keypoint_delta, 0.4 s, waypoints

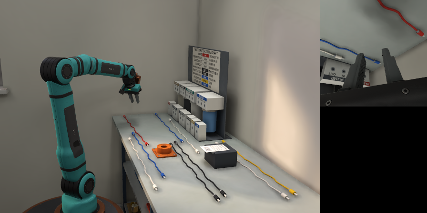R -158 462 2062, 19 89 42, -92 1 39, 29. Camera 623, 0 24 97, 100 0 0

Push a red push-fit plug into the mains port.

R479537596452507520444506474
